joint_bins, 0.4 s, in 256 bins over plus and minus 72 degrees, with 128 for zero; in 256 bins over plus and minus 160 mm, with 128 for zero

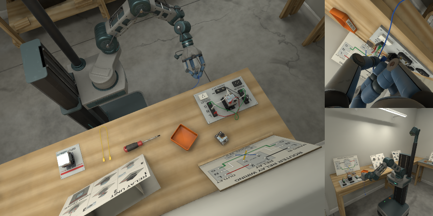R joints -53 62 45 92 64 16 -38, 537 -221 964, -4 -87 -49, 100 -8 5, 0, tips 0 -9 157, -23 0 98, 0 10 155, 12 0 135. Torso joints 575. Base. Camera 201 -740 1996, 8 38 -92, 92 -38 -7

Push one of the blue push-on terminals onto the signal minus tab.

142 113 140 106 133 131 116 1 128 128 128 128 128 128 128 128 128 128 128 128 128 128 128 128
